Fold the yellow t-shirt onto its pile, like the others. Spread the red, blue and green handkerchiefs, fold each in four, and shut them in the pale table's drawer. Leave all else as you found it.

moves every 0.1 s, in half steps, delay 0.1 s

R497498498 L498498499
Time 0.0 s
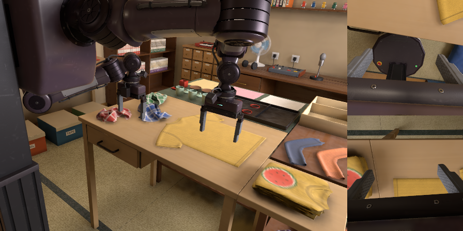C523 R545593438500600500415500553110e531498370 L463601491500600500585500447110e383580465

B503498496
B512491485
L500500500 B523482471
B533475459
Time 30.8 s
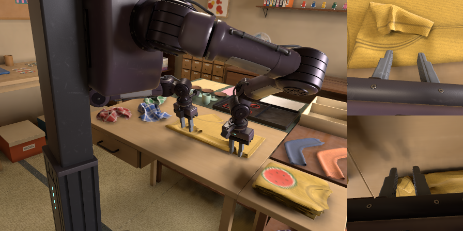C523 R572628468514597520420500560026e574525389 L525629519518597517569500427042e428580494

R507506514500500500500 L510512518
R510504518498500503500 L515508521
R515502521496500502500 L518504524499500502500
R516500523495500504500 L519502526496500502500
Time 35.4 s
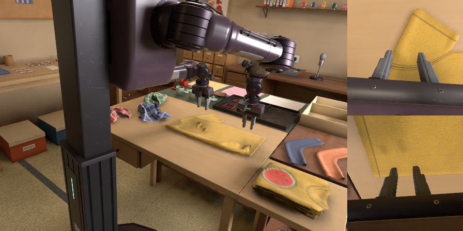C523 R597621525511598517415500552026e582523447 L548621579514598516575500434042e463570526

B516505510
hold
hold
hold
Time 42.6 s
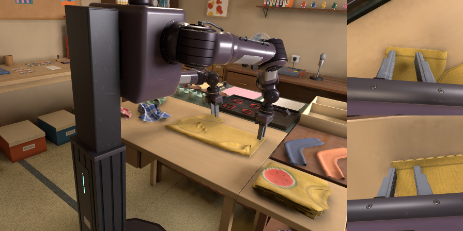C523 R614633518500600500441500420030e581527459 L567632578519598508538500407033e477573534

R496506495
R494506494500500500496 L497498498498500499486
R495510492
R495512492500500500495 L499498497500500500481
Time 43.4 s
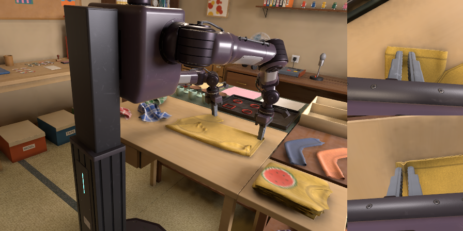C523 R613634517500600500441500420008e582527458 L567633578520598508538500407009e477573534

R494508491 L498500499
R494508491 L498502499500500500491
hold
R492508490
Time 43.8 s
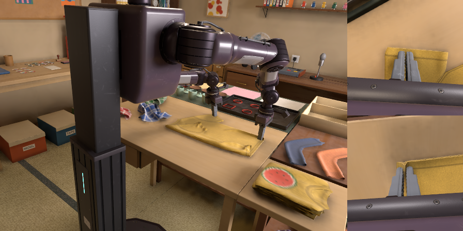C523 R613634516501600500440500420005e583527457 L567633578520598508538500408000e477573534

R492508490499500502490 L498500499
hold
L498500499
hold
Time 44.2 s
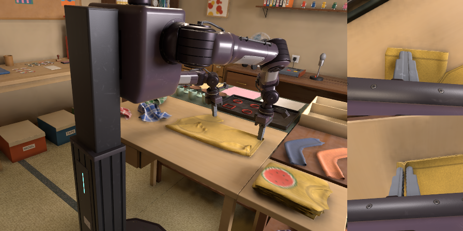C523 R612634516500600500440500420004e583527457 L567633578520598508538500407000e478573534

hold
L497488498
L498478496500498500537
hold
L499494497
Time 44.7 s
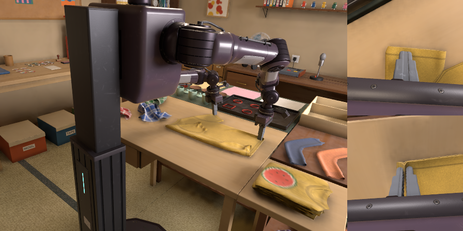C523 R612634516500600500440500420004e583527457 L567631578519598508539500408000e478573534

hold
hold
hold
hold
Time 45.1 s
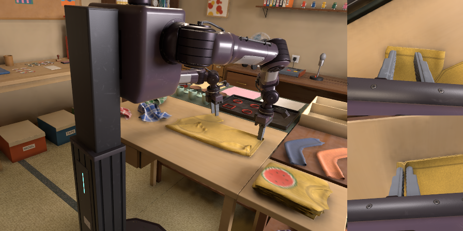C523 R612634516500600500440500420004e583527457 L567631578519598508539500408037e478573534

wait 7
L498500499
L498508499
L497516501
L496512499
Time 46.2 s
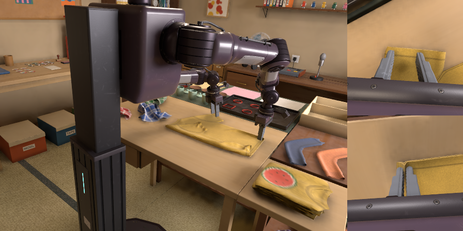C523 R612634516500600500440500420004e583527457 L567633578519598508539500408037e478573534

hold
hold
hold
L498502499
hold
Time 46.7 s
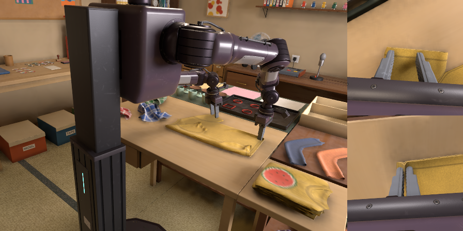C523 R612634516500600500440500420004e583527457 L567633578519598508539500408037e477573534

L498502499
L498504499
hold
L497504498
hold
L498506499
hold
L497506498500500500494
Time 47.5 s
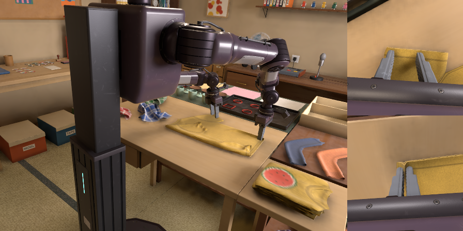C523 R612634516500600500440500420004e583527457 L567634578519598508539500408037e478573534

L497504498
hold
hold
L497506498
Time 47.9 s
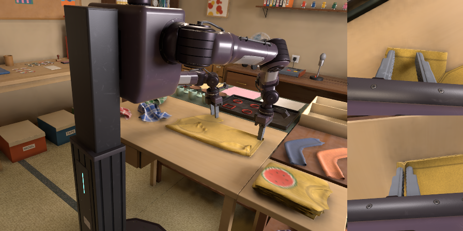C523 R612634516500600500440500420004e583527457 L567634578520598508539500408031e477573534

hold
L497506498500500500495
hold
hold
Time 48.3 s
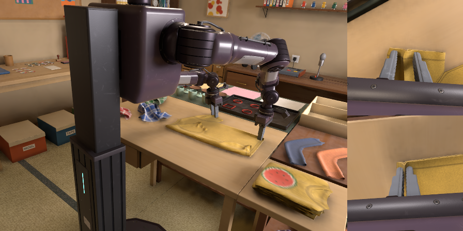C523 R612634516500600500440500420004e583527457 L567634578520598508539500408027e477573534

hold
L497504498499500502495
hold
L498506499
hold
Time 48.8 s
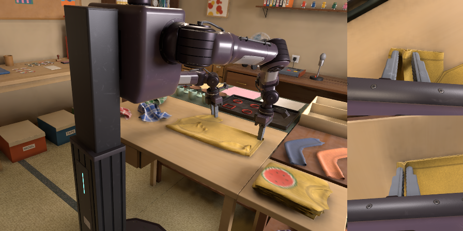C523 R612634516500600500440500420004e583527457 L567634578519598508539500408022e478573534

L497506498500500500495
hold
hold
hold
L497506498500500500495
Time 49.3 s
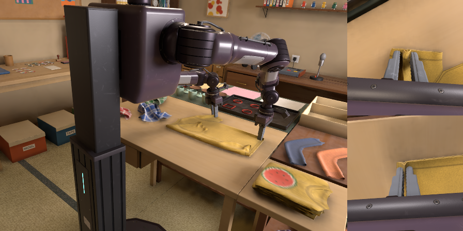C523 R612634516500600500440500420004e583527457 L567634578520598508539500408018e477573534

hold
hold
hold
L497506498499500502496
hold
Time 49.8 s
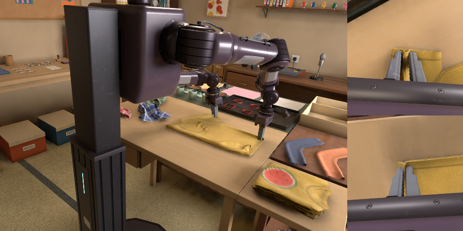C523 R612634516500600500440500420004e583527457 L567634578520598508539500408010e478573534

L497508498
L496508499500500500500
L496506499500500500497
hold
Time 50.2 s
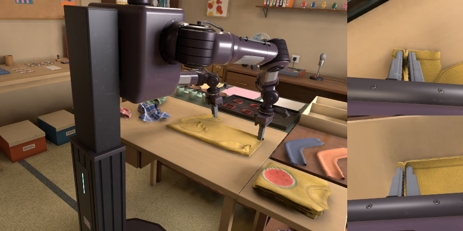C523 R612634516500600500440500420004e583527457 L567633578520598508538500408005e477573534

L497508498
hold
hold
hold
hold
L497506498
hold
L497508498
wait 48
R495504492504500498500 L492488490501494496500
R494500491506500494500 L487470484504488491500
R492496490509498494500 L484454480505486489500
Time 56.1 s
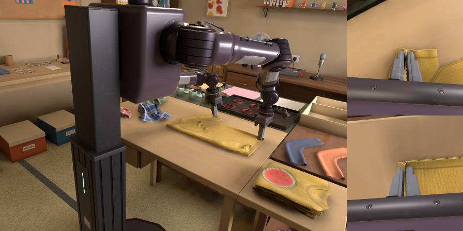C523 R612634516502600503440503420004e585526454 L566631577522597511543500410005e474577532

R490490489510498492500 L482452476505486489500
R492488490510500492500 L480454475508484488500
R493488493510500492500 L479458474508484488500
R492488495512500493500 L479460474507486490500
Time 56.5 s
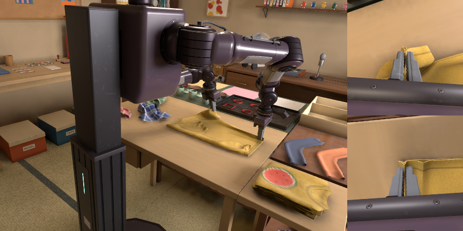C523 R611632514508599510441513420004e588523445 L562621571529594519553500415005e466584525

R491488492512500493500 L477464473507486490500
R491490492510500492500 L476466470508486488500
R491490492510500492500 L474470466508484488500
R491492492510500492500 L474474466508484491500
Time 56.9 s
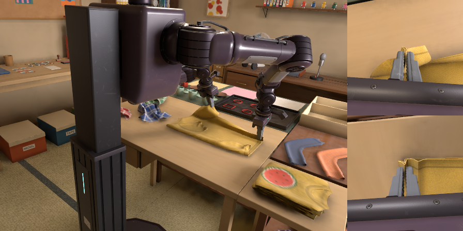C523 R609630512513597518442522421004e591521437 L557613565534590528562500422005e457588522

R491492492510500492500 L471478467508486491500
R492494490510500492500 L472482465509486489500
R492494490510500492500 L472486465509486489500
R489496491510500492500 L472492465508486491500
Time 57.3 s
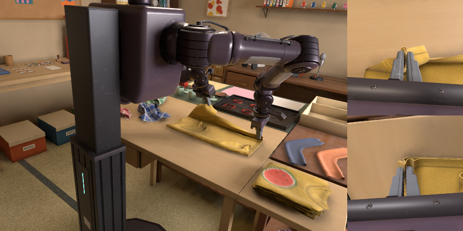C523 R608629510519595525444532424004e592521430 L551609557537585538571500429005e445588528

R489496491510500492500 L472496465508486491500
R491498492512500493500 L472500465508486491500
R491498492512500493500 L472506465510486492500
R492498490509500494500 L474512466510486492500
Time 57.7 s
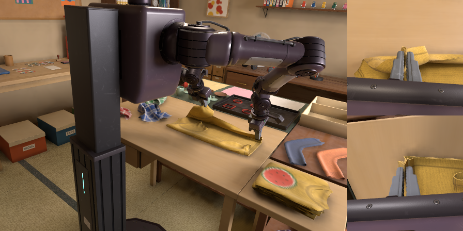C523 R606628508524591533446541427004e593521423 L546609549538579548578500438005e438582541

R492500490509500494500 L476514468510486492500
R491502492510500492500 L476520468510486492500
R493502493510500492500 L475524469510486492500
R493502493510500492500 L476528470510486495500
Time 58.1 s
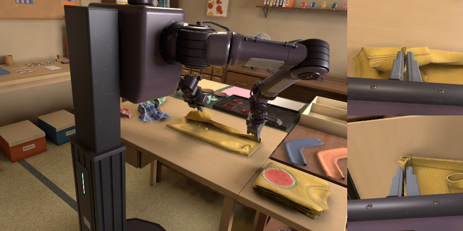C523 R605629506529587539448548430004e592523418 L540613542537572559585500447005e442570555

R493502493510498492500 L478530471510484495500
R494504494510500492500e499516476 L480534475510484495500
R494506494512500493500e495522478 L481536478510486495500
R494506494512500493500 L483536479510486495500
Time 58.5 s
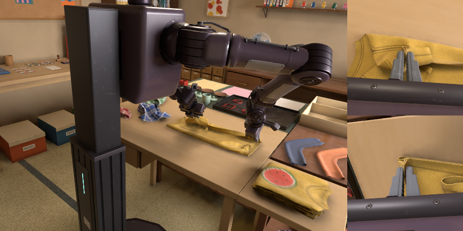C523 R604630505533583545451556433004e592526413 L536621537532565569590500457005e453564558

R493504496510500492500 L485534483510486495500
R495502497506500494500 L490522489507492497500
hold
L497500501
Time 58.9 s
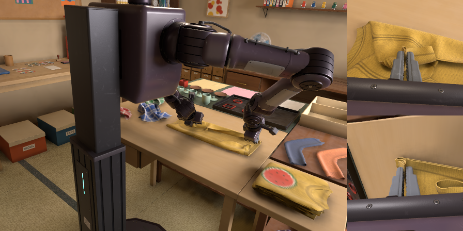C523 R604631504536579549453561436004e591527411 L535625535529560574593500463005e460563556

hold
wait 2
R499498502
hold
hold
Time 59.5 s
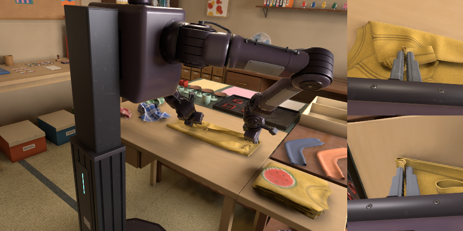C523 R604631505536579549453561436004e591527411 L535625535529561574593500463005e460564556

hold
R499498502498500499520 L497498501500500500537
R499498502497502501500
R499496502496502502500
R499494502494500506500
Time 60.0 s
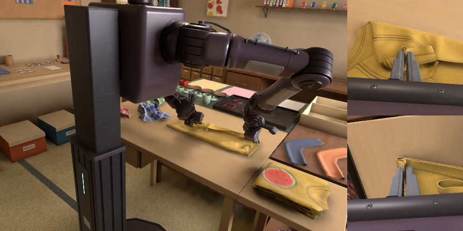C523 R604631505536580548452560436004e592527412 L535625535529561574593500463005e459564556

R501494503491500506500
R499494502490500508500
R499496502490500508500 L499494502496500502500
R499498504487500508500 L502486504491502503500
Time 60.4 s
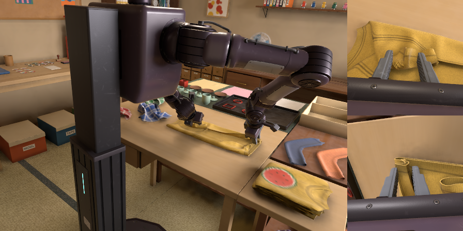C523 R604630505531585543449553432024e592525415 L535625535529561574593500463042e458564556

R498500503486500510500 L504484505488504504500
R497500501486500510500 L503482507488504504500
R497500498485500509500 L505484508488504504500
R496500499483500511500 L506484509487504506500
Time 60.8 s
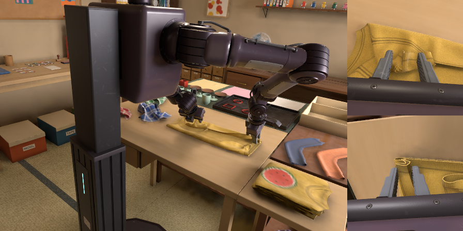C523 R604630506525591533446542427024e592525420 L536622536529569567592500461042e451568555

R497500498482500512500 L507488507486504507500
R497498498481500514500 L508494510484502506500
R495500497481500514500 L508496513484502506500
R493500496481500514500 L507498514484502506500
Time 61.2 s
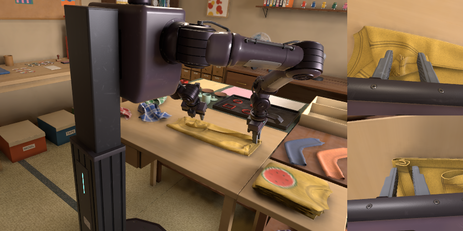C523 R604631505516597521443526422024e592524428 L538620539526578558591500459042e443576548

R491500492479500515500 L510498514484502506500
R490500489479500515500 L510498514484502506500
R487500487481500514500e492498545 L510498514483502508500
R483500482481500514500 L510498511485502509500
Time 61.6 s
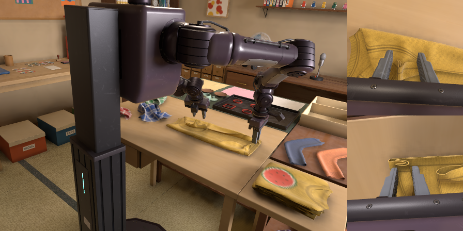C523 R602631504504600505441507420024e591524437 L541620542522586546590500457042e442585536

R483498479480500513500 L510498511486502507500
R479498477481500514500 L508500510484502506500
R476498475481500514500 L503504509484500506500
R475496472483500511500 L503504507486500507500
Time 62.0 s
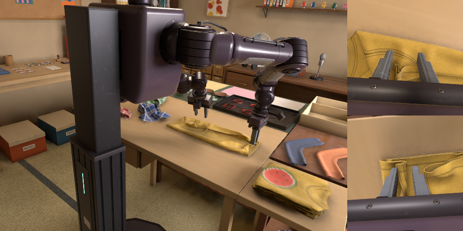C523 R599631499493599491441489420024e589524443 L543620544517592534590500456042e446590524

R479490474 L501506506488500507500
R484480480 L501510503490500505500
R488464485504500498500 L501510503490500505500
R490458489508500495500 L501508503490500505500
